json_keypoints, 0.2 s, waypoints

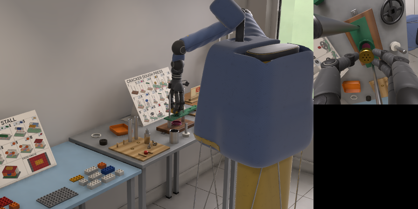R 653 -181 868, 1 6 -100, -96 29 1, 35, tips 0 -29 176, 15 28 178, -15 29 178. Base. Camera -1340 1728 1815, 71 -63 -32, -66 -75 0
{"arm": {"points": [651.5, -188.5, 987.5, 679.0, -188.8, 867.6, 626.6, -173.0, 868.0], "thumb": [0.0, -29.2, 176.4], "index": [15.2, 27.6, 178.1], "middle": [-15.2, 28.6, 178.1]}, "base": [0.0, 0.0, 0.000]}

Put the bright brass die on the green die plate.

{"arm": {"points": [650.6, -191.7, 986.2, 671.0, -189.8, 866.2, 632.4, -178.2, 866.6], "thumb": [0.0, -18.3, 173.4], "index": [15.2, 18.8, 175.9], "middle": [-15.2, 19.8, 176.0]}}
